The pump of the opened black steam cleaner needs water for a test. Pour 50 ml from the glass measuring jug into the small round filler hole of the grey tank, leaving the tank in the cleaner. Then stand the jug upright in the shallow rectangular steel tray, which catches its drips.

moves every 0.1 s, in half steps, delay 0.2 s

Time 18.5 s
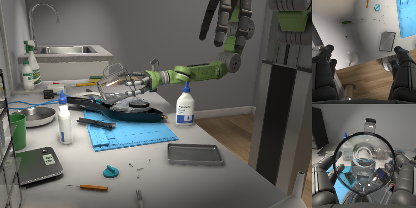C517 R470558507407507464463489592100t518442647i518558646m482559647r482443646e589546577 L531507390482598500498500600126t518574647i518426647m482426647r482574647e588478442

Ri502451494m502451495r502548494
Ri502451494m502451495r502548494
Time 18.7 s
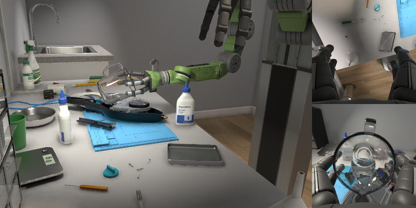C517 R470558507407507464463489592100t518442647i518558646m482559647r482443646e589546577 L531507390482598500498500600126t518574647i518426647m482426647r482574647e588478442

Ri502451494m502451495r502548494
Ri502451494m502451495r502548494
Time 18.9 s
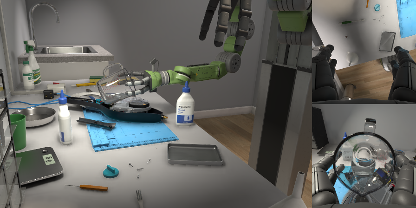C517 R470558507407507464463489592100t518442647i518558646m482559647r482443646e589546577 L531507390482598500498500600126t518574647i518426647m482426647r482574647e588478442

Ri502451494m502451495r502548494
R500494502498498502500i502451494m502451495r502548494
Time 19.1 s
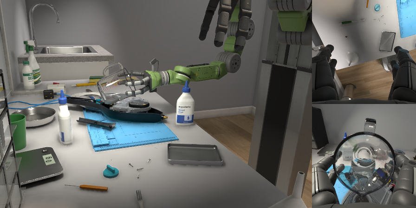C517 R470558507407507464463489592100t518442647i518558646m482559647r482443646e589546577 L531507390482598500498500600126t518574647i518426647m482426647r482574647e588478442

Ri502451494m502451495r502548494
Ri502451494m502451495r502548494
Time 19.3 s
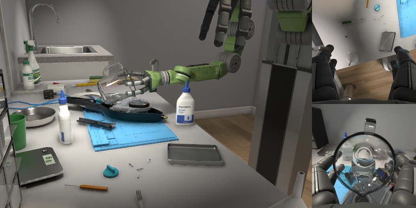C517 R470558507407507464463489592100t518442647i518558646m482559647r482443646e589546577 L531507390482598500498500600126t518574647i518426647m482426647r482574647e588478442

Ri502451494m502451495r502548494
R502496502500500502500i502451494m502451495r502548494
